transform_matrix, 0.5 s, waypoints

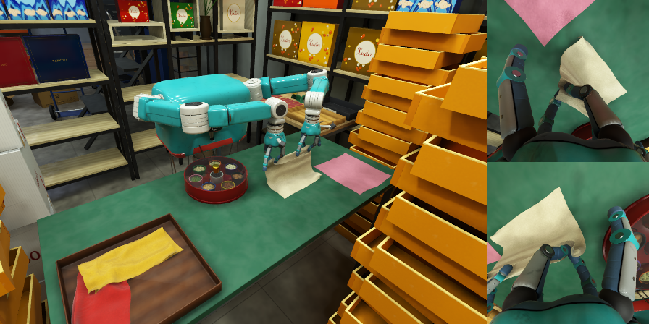R 468 73 119, 10 1 -99, -94 -32 -10, 0, tips 0 -2 121, 75 0 122, 0 9 121, -76 0 122. L 471 269 117, 8 0 -100, 99 7 8, 0, tips 0 0 122, 75 0 122, 0 -12 121, -75 0 122. Base. Camera 1097 -560 648, -68 52 -52, 59 81 4
right matrix: 0.325 -0.940 0.102 0.468 -0.946 -0.325 0.015 0.073 0.019 -0.101 -0.995 0.119; gripper: 0.000; thumb: 0.000 -0.002 0.121; index: 0.075 0.000 0.122; middle: 0.000 0.009 0.121; ring: -0.076 0.000 0.122
left matrix: -0.068 0.995 0.077 0.471 0.998 0.068 0.004 0.269 -0.001 0.078 -0.997 0.117; gripper: 0.000; thumb: 0.000 0.000 0.122; index: 0.075 0.000 0.122; middle: 0.000 -0.012 0.121; ring: -0.075 0.000 0.122
base: 0.000 0.000 0.000

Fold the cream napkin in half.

right matrix: 0.357 -0.933 0.032 0.436 -0.934 -0.358 -0.005 0.074 0.016 -0.028 -0.999 0.087; thumb: 0.000 0.019 0.103; index: 0.076 0.000 0.122; middle: 0.000 -0.021 0.095; ring: -0.075 0.000 0.122
left matrix: -0.088 0.996 0.024 0.440 0.996 0.088 0.004 0.270 0.002 0.024 -1.000 0.086; thumb: 0.000 -0.023 0.102; index: 0.076 0.000 0.121; middle: 0.000 0.021 0.094
